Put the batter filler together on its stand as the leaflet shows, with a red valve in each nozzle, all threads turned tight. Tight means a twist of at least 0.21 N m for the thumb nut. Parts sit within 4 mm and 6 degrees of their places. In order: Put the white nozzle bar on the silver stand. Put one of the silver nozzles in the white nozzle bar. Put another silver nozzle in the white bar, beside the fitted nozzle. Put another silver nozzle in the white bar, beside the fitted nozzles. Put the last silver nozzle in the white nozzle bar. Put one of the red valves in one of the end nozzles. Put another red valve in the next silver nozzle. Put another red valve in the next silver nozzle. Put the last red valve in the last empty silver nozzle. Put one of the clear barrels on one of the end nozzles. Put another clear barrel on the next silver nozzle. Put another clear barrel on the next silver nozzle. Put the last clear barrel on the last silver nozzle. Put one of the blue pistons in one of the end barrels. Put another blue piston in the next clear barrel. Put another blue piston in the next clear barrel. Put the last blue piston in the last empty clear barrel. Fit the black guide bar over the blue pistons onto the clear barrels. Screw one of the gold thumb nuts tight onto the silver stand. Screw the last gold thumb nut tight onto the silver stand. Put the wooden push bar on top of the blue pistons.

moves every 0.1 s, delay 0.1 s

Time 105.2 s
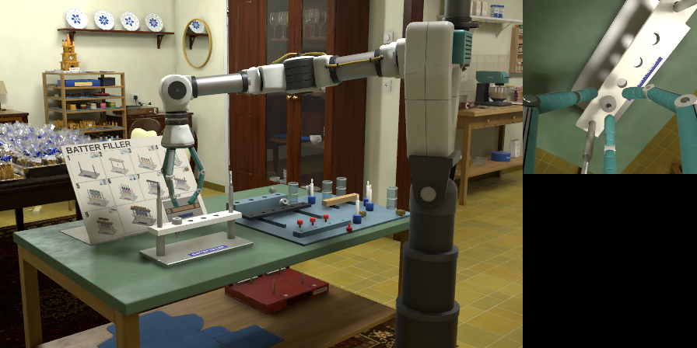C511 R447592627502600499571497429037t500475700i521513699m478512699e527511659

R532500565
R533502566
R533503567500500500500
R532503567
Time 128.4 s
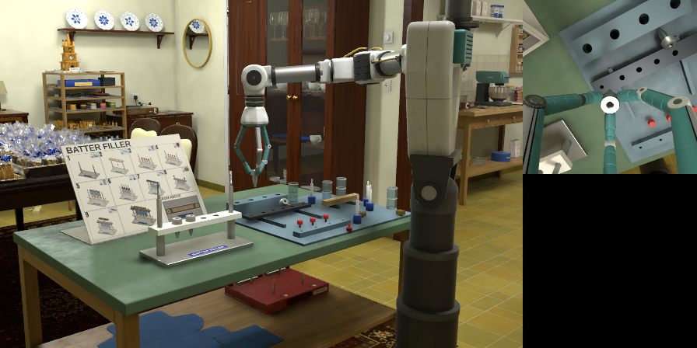C511 R492586700501600499597499474021t500483699i515508699m485509699e580505707

R457495437
R457494437
R457494436500500500500
R457494436
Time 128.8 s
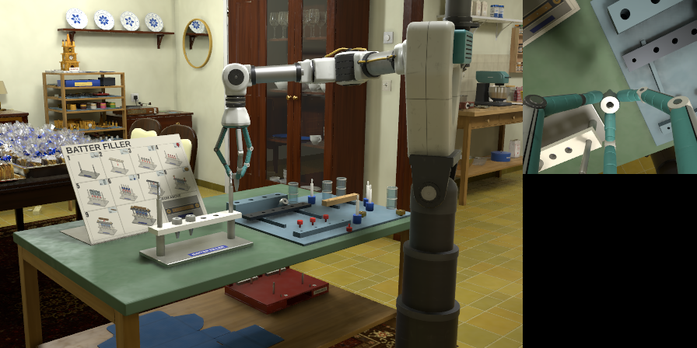C511 R478585681501600499597499474021t500483699i515508699m485509699e565506700

R457495436
R457495436
R459495436
R465496437
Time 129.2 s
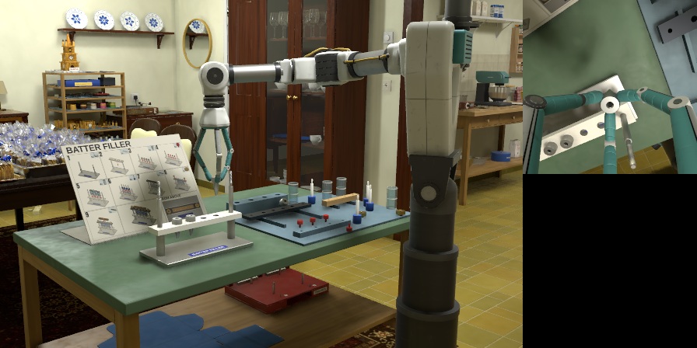C511 R464584661501600499597499474021t500483699i515508699m485509699e549506688

R475499439i486492495m514492495
R494504443
R512509450
R518516465
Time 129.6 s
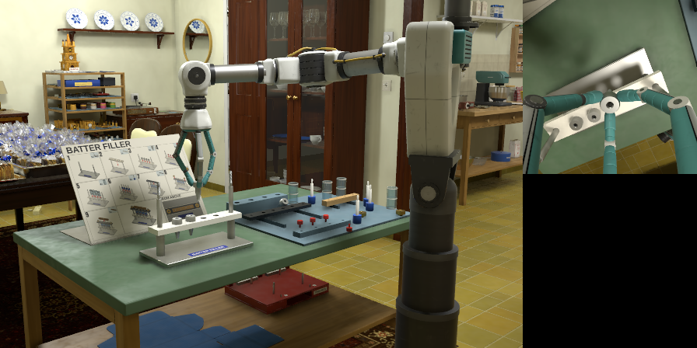C511 R455584642501600499597499474021t500483699i515508699m485509699e537507676

R515519480
R507516491
R502509495499500500500
R501503497
